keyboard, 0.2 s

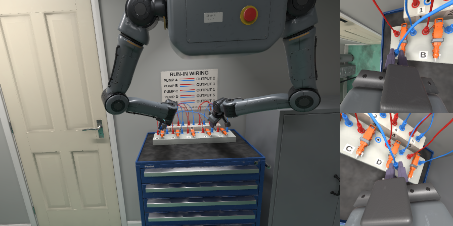R 260 338 1045, -3 73 68, 78 -41 47, 13. L -70 343 1054, -31 76 57, 89 45 -11, 13. Base. Camera 463, -1 23 97, 100 5 0

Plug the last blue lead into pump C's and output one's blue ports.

R> a26 r5 w15 i3 e2 j11 x13 L> d46 r11 w12 i10 q8 l9 x12
